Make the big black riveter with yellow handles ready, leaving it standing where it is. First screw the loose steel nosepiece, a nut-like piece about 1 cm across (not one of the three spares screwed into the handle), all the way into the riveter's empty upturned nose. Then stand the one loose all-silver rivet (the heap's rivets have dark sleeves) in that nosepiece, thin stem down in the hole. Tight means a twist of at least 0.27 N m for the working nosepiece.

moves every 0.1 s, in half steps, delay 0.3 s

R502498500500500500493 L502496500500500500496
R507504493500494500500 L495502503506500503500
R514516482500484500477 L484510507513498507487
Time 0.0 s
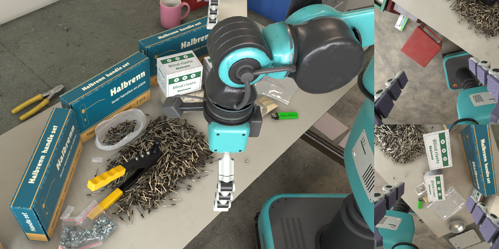C549 R523638467500600500498500600116e627553453 L522636342500600500498500600116e627553357

R524536460500468500500 L465528514526496515500
R536558438500452500472 L443546522540494524489
R545576421500438500500 L425560529555492531500
R551584412500430500479 L414566533563492534488
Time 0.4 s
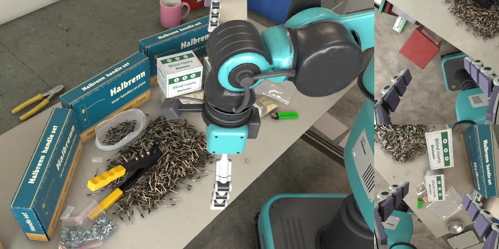C549 R525640465500600500491500600093e628552453 L520638343497600506497494600103e626554356

R554586410500426500500 L410568534569492535500
R554588410498424500484 L408568534568492537488
R554588410498420500500 L408568535571492536500
R554588410498414500489 L408566535571492536489
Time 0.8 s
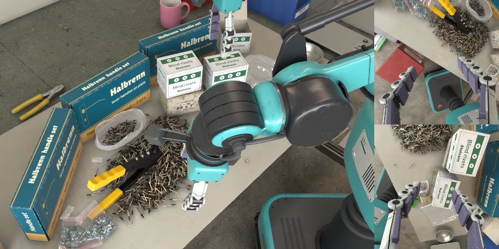C549 R532654451500600501455499589061e631552450 L507649349479591537497462592082e617557351

R554588410498408500500 L408566535571494534500
R556588411500404500489 L408566534571494534489
R554586410500404498500 L410566534569494533500
R553586412500404498495 L414566533567496531496
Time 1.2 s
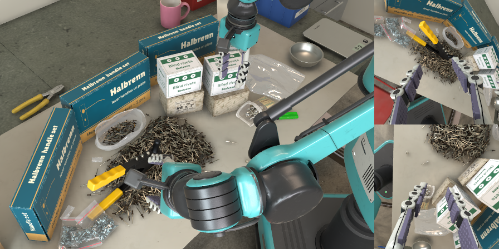C549 R541669436499600500419499559040e629552447 L491660354462564567504429571062e601569342

R547574423498416498500 L428556527558496527500
R537558442498432500500 L447544521545498521500
R525536464498456500500 L469526514530498514500
R516516483
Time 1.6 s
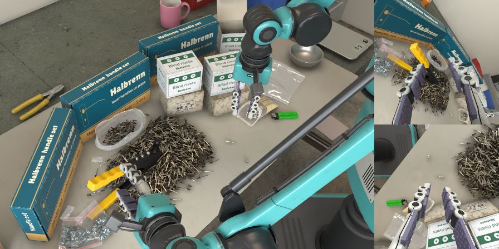C549 R549684422500600501400500509026e622555442 L477671359451527583517410540048e582592334

hold
L500498502
hold
hold
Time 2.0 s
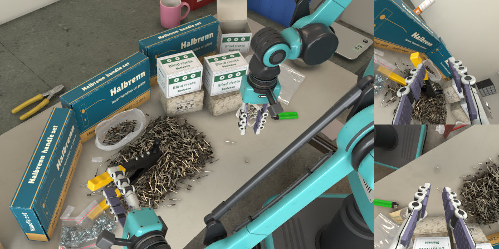C549 R553689417500600500401500489026e620556439 L473675361450513585523407528048e577602333

hold
hold
R502496502 L502494502
R502494502 L501492504
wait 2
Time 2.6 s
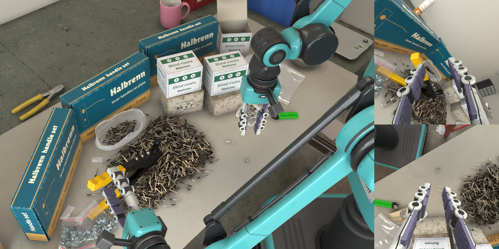C549 R553689417500600500401500489026e620556439 L472675361450513585523407528048e577602333

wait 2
R502502502 L504500501
R502514502e494520499 L504512501e498522500
R502534502e494538499 L502532500e498540500
R502552500e490554498 L502550502e496558499
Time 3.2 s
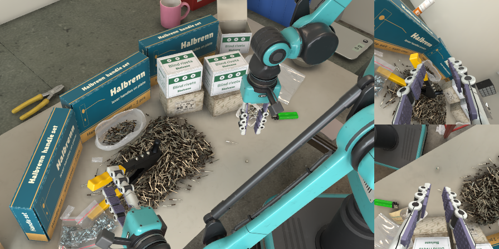C549 R552688417500600500401500489026e620556439 L472675361449513585522407528048e577602333

R502562500e487560495 L500560502e494568499
R502562500e487562495 L502562502e494568499
R502558502e490560498 L502558500e496566499
R502544502e502554502 L502544500e500556500
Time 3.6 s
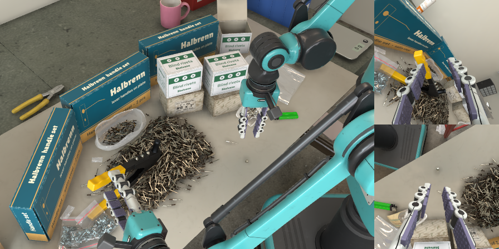C549 R552695417500600500401500490026e619563439 L472681361449513585522407528048e577609333

R502528502e507540503 L502526500e502538500
Re506522503
hold
hold
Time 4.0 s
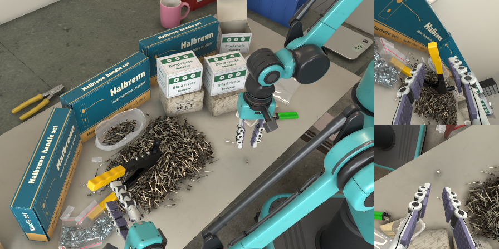C549 R552704417500600500401500489026e619572439 L472690361449513585523407528048e577618333

L502498502
hold
hold
R502498498500496500500 L499498506
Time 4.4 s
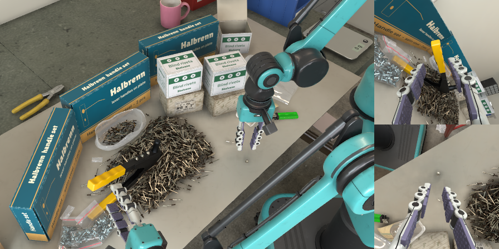C549 R553705417500600500401500489026e620572439 L472691361450513585523407528048e577619333

R503500496500494500497 L495498513500500500495
R503506493500488500500 L489498524
R504510491500482500496 L483496534500500500491
R505514487500476500500 L478496543
R505516483500474500500 L475496546500500500496
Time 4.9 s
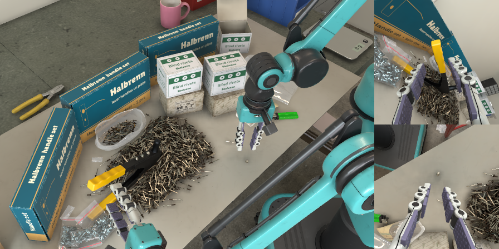C549 R553705417500600500401500487023e619573439 L472691362449513585522407528048e577619334

R505516483498474500500 L475498546
R505516485498476500497 L477498545
R504510489498482500500 L482498533
R504506491500486500500 L489496526
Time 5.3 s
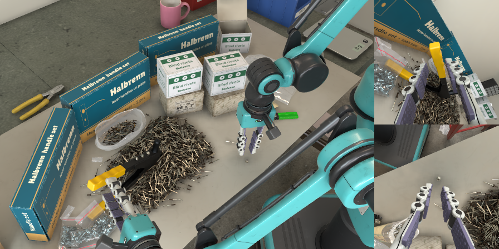C549 R553708414500600500403500475020e617574437 L468691369450513585522407528035e575620338

R503502494
R502500498
hold
L502496502500500500465
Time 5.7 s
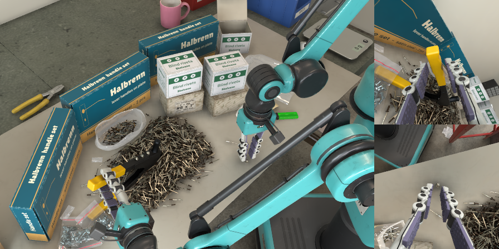C549 R554710412500600500406500465017e615575436 L465692374450513585522407528035e574621340

hold
hold
hold
L502496500
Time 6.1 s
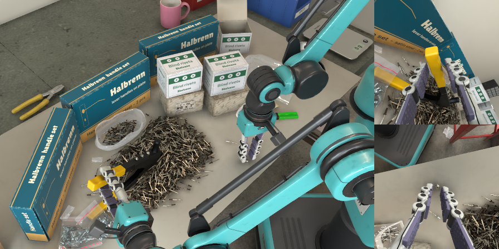C549 R554711412500600500407500464017e615575436 L465691374450513585522407528031e574621340

hold
hold
hold
hold
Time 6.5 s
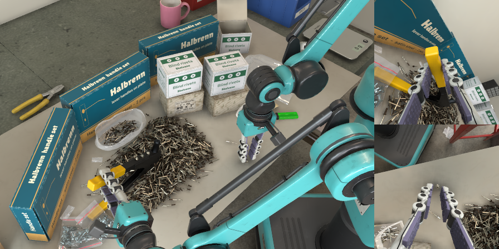C549 R554711412500600500407500464017e615575436 L465692374450513585522407528021e574621340

hold
hold
hold
hold
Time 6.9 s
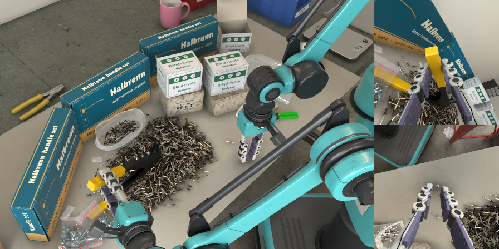C549 R554710412500600500407500464017e615575436 L465692374450513585522407528021e574621340

hold
R502498500
R502500498
R502502498
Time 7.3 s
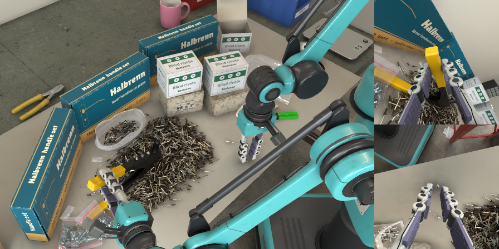C549 R554711412500600500407500464017e615575436 L465692374450513585522407528021e574621340

R502502498
R502502498
R502502498
R502504498
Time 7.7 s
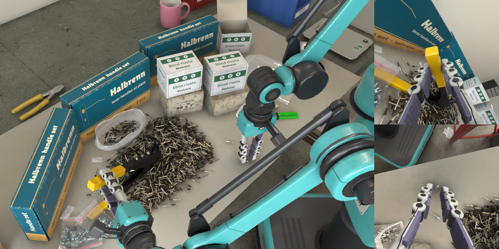C549 R554711411500600500407500464017e614575435 L465692374450513585522407528021e574621340

R502504498
R502502498
R502502498
R502502498
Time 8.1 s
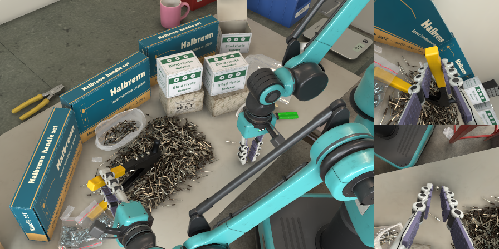C549 R554712411500600500407500464017e614576435 L465692374450513585522407528021e574621340

R503502496
R501502496
R501502496
R502498500
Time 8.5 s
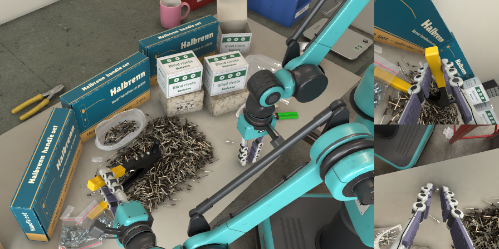C549 R554713411500600500407500464017e613576434 L465692374450513585522407528021e574621340

hold
hold
hold
hold
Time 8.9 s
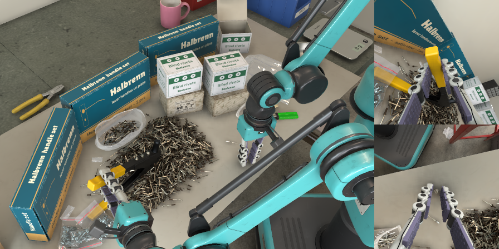C549 R554713410500600500407500464017e613576434 L465692374450513585522407528021e574621340

hold
R502496502
R502496502500500500483
hold
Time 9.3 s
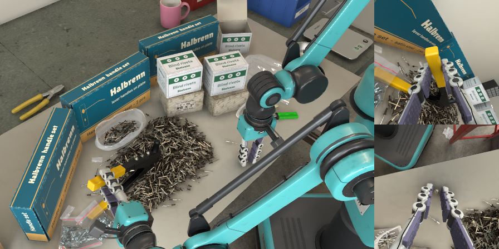C549 R554713410500600500407500464017e613576434 L465692374450513585522407528021e574621340

hold
hold
hold
hold
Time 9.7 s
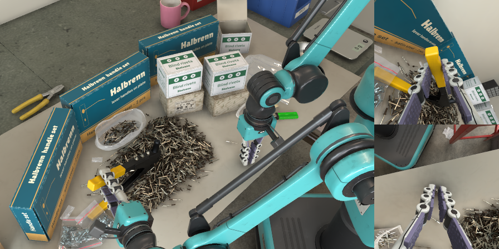C549 R554713411500600500407500464008e613576434 L465692374450513585522407528021e574621340

hold
hold
R500490500
R496482501
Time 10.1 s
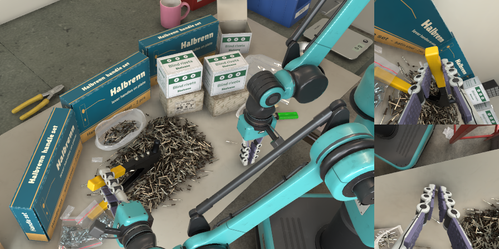C549 R554713411500600500407500464008e613576434 L465692374450513585522407528021e574621340

R483468503497498504500
R467454504495496505500
R440438505490494508500
R417428507488492510500
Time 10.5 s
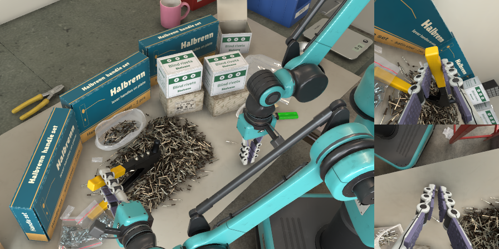C549 R553711410500600500407500464008e614575435 L465692374450513585522407528021e574621340

R401422508485490513500
R395422509485490513500
R393422508485490515500
R393424508485488515500
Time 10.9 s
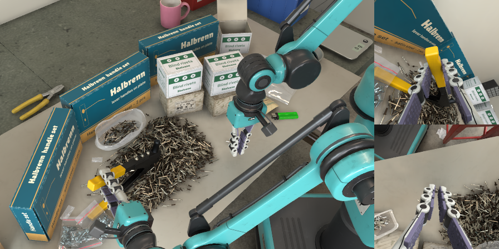C549 R541700411496600494409494460008e618573439 L465692374450513585522407528021e574621340

R393436508486488518500
R393452508486488518500
R395472507486488518500
R399488509487490516500
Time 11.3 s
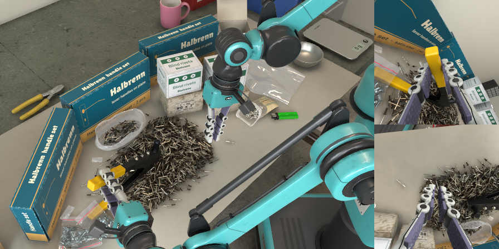C549 R523688412489598485412484455008e617573442 L465692374450513585522407528021e574621340

R405498506487490516500
R411502508489490514500
R430500505492492513500
R450500505494494509500
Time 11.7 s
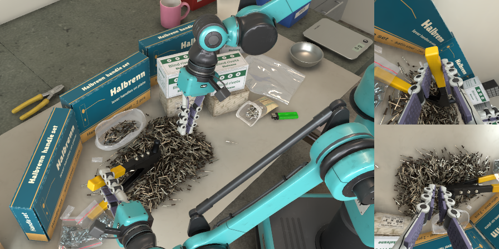C549 R506685413482596477417473451008e609577443 L465692374450513585522407528021e574621340

R473498503
hold
hold
hold
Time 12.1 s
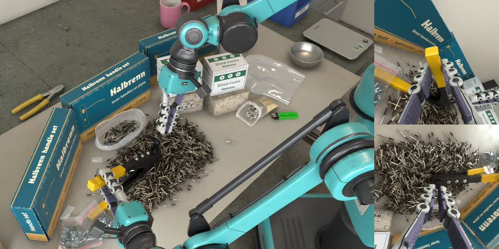C549 R496686414478594472421466449008e604580444 L465692374450513585522407528021e574621340

hold
hold
hold
hold
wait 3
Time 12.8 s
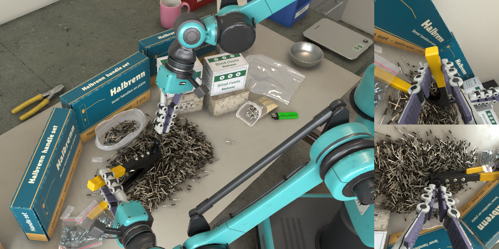C549 R496686414478593472421466449008e603580444 L465692374450513585522407528021e574621340

hold
hold
hold
hold
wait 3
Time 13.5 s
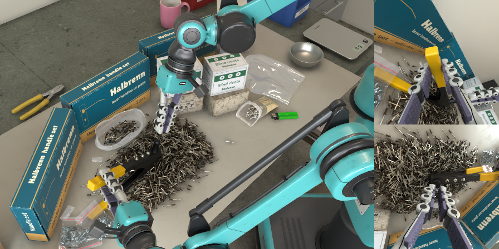C549 R496686414478593472421466449008e603580444 L465692374450513585522407528021e574621340

hold
hold
hold
hold
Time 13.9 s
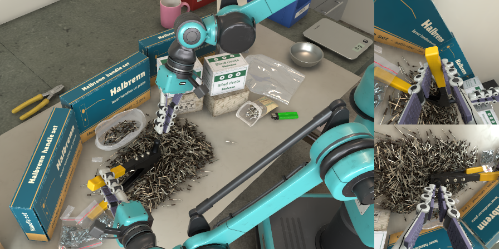C549 R496686414478593472421466449008e603580444 L465692374450513585522407528021e574621340

hold
hold
hold
hold
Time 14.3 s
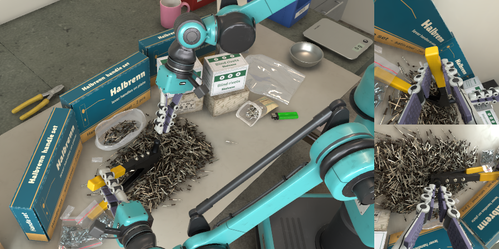C549 R496686414478593472421466449008e603580444 L465692374450513585522407528021e574621340

hold
hold
hold
hold
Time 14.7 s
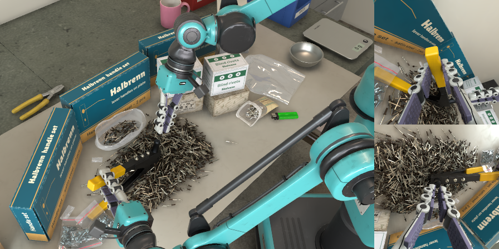C549 R496686414478593472421466449008e603580444 L465692374450513585522407528021e574621340

hold
hold
hold
hold
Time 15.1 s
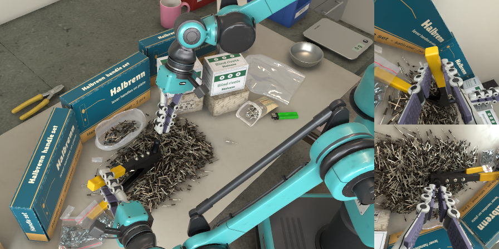C549 R496686414478593472421466449008e603580444 L465692374450513585522407528021e574621340

R500502500
R498508498
R495518495
R493524493
R493524493
R495520493
